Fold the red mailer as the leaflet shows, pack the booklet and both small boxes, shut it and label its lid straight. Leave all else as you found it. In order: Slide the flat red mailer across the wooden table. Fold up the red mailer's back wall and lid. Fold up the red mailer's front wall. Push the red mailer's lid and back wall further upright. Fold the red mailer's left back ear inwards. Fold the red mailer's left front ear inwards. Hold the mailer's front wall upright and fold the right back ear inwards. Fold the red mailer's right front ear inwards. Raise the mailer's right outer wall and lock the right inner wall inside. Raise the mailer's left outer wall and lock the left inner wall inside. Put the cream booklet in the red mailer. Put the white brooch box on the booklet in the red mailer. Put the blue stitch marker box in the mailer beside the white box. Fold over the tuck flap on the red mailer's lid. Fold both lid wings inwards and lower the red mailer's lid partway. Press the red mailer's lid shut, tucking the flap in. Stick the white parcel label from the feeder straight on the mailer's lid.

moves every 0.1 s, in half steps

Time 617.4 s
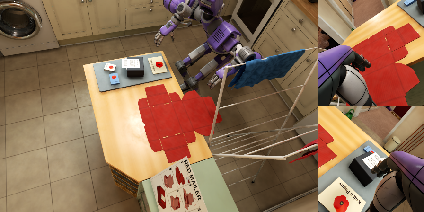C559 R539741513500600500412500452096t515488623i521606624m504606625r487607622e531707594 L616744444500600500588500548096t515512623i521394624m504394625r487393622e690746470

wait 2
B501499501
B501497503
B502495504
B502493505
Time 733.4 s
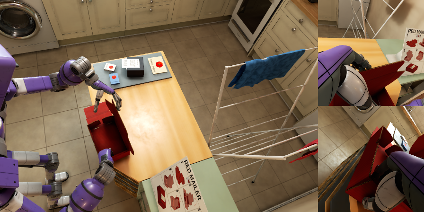C559 R467785333521597514461495592016t515532623i521562625m504563624r487562621e422756252 L466723375506568427404483476092t515507625i521400625m504400625r487399622e393743423

Rt500504499i500498500m500499500r500500501 Lt500501500i500501500m500501500
R500500498498496500500t501512497i499494498m500497499r500497499 L508476505t500495500i500505500m500505500r500505500
R502498496498490500500t501514496i499493498m500496499 L519436510500500498500t500490500r500509500
R505496494500486500500t501515495i499491497m500495498r501496499 L506438505503498492500i500505500m500505500r500504500
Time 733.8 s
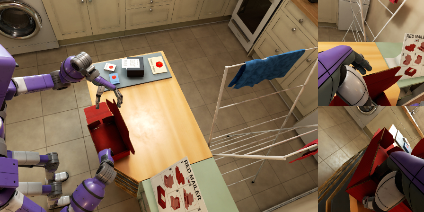C559 R467785332520597514456496590014t515533623i521562625m504563624r487562621e423755253 L468714376507568427404484476080t515500625i521405625m504404625r488405622e397739423

R505494494502486500500t501515495i500490497m500494498 L475478492507496487500t500498499i500505500m500505500r500504500
R502496496500488500500t501516495i500489497 L453506484510494483500i500501500m500501500r500503500
R500496498500490500500t501516494r500497499 L447512481508494479500t501491500i500507500m500504500
R500498498500494500500t500517494i499488496m501495499r500497499 L459540484510506481500t500498500i500502500m500502500r500501500
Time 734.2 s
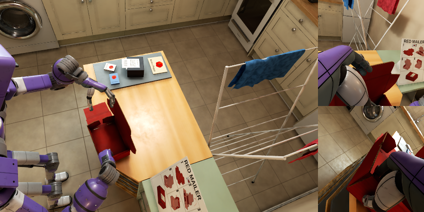C559 R467784331519597516449495586010t516535623i521561625m504561624r488559621e425754253 L459715373519571432404499472071t515495624i521410625m504408625r488409622e392742425

Rt500518493i499487495m501494498 L479580492513520487500t500491500i500505500m500504500
L492604499515530491500t500504500i500498500m500501500
Rt500520492i500486495m500494498r500497499 L494612501515532491500
L494610501515532491500m500499500
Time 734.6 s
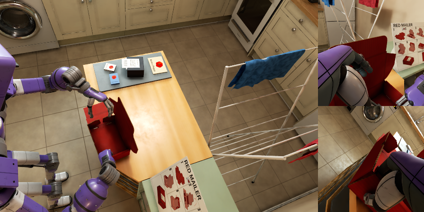C559 R468784331518597516449495586004t516539622i520558624m504558624r488558620e425754253 L457738373511577437401509493071t515496625i521409625m504410625r488408622e378753426

Rt501518493i500487496m500494498r500499500 L494612499517532491500t500502500
Rt501520492i499486495m500493498r500499500 L499606494517530489500
Rt501522491i499485494m500493497r500498500 L505596486519528490500
Rt501523490i499484494m500492497 L517570463521522490500
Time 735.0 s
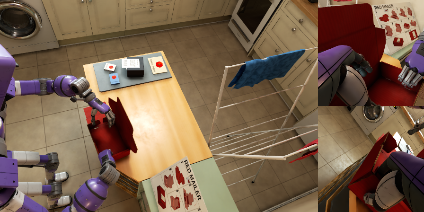C559 R467784331518597516449496586003t516539622i520558624m504558624r488558621e425754253 L457760371504585447403515517073t515497625i521409625m504409625r488408622e369758424

Rt501524489i500483493m501491496r500497499 L532544433525518488500
Rt502526488i500482492r500496499 L542526413529514487500
Rt502527487i500481492m501490496 L542520409529512487500
L542520411529512487500
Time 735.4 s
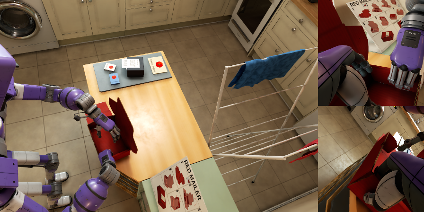C559 R468784331518597516449496586003t516539623i522557625m505557624r487557621e425754253 L466766353507593465407519531073t515497625i521409625m504409625r488408622e381759415

L542520411530512485500
L532514435521510488500
Rt500528487r501496498 L515504471
L503500494
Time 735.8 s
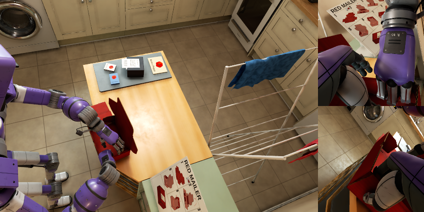C559 R468784331519597516449496586003t516538623i523557625m505556624r488556621e425754253 L471769343511596476410520539073t515497625i521409625m504409625r488408622e390758406

hold
hold
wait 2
R498498500
hold
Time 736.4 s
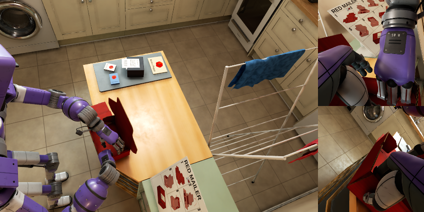C559 R467784331519597516449496586003t516538623i523557625m505556625r488556621e425754253 L471769343511596476410520539073t515497625i521409625m504409625r488408622e390758406

hold
L500502500
R500504500t499522490i497485493m500493496r500497499 L500514500
R500506500t498518493i497487495m500494497r500498499 L502528500
R500506500t497515494i498489496m500495498 L500534502
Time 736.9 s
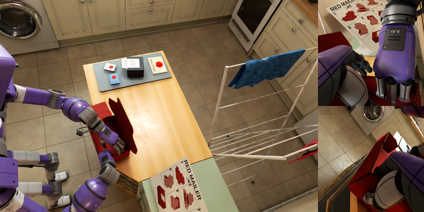C559 R467785331518597516449496586003t516538623i521557625m504557624r488556621e425754253 L471772343511596476410520539073t515497625i521409625m504409625r488408622e389759406

R500504500t498513495i499490496m500496498 L498532502
Rt498511496i500491497r500499499 L498532502
Rt498510496i500492497 L498540502m499500501
Rt498510497m500497499r500499500 L498540502
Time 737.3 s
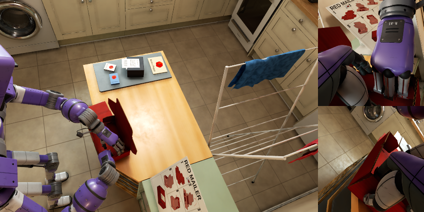C559 R467785331519597516449496586005t515537623i521557625m504556624r488556620e424754253 L471775343515595474411524539074t515497625i521409625m506408623r488408622e386761406

Rt498510497i500493498r501500500 L498540504m498502504
Ri499494498m500498499 Lm497503504
Rr500501501 Lm497504505
hold
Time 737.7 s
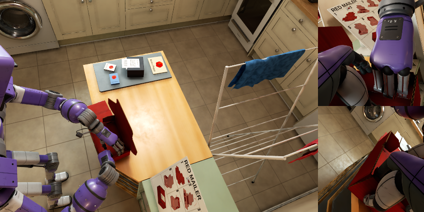C559 R467785331519597516449496586005t514536624i521556625m504556624r489556620e424754253 L471776343517595473412526538075t515497625i521409625m506406623r488408622e385762406

Rt500510497i500495498 Lm496505505
Lm496506505
Rt500508498i500496499m500499500r500499500 L498528504t500504500i500497500m495502505r500497500
Rt500503499i500499500r500499500 L493490509t500508500i500493500m495498504r500493500
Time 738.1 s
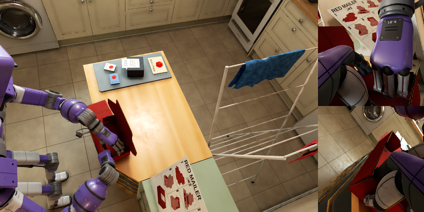C559 R467785331519597516449496586005t514536624i521557625m504556624r488557621e424754253 L471775343517595473412527539076t515498625i521408625m506406626r488408622e385762406

Rt500499500i500501500m500501500r500501500 L484452521t500507500m494497503
Rt500498500i500501500r500502500 L468448547497494512500m497496500
Rt500498500i500502500m500502500r500503500 L449468576491490511500m501497498
R498494500t500497500i500502500m500503500r500503500 L440490591489488513500m502497497
